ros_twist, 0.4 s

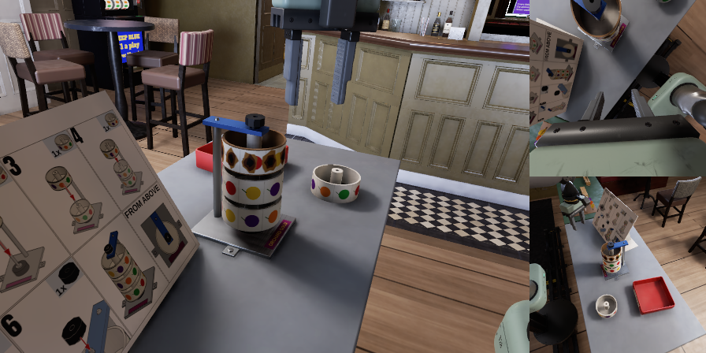R 464 70 306, -1 1 -100, -78 -62 0, 50. Camera 350 503 410, 33 -83 -45, -92 -40 5

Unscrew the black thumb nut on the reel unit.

twist: {linear: {x: 0.172, y: -0.152, z: -0.045}, angular: {x: -0.01, y: 0.00, z: -1.57}}
gripper: {position: 0.050}
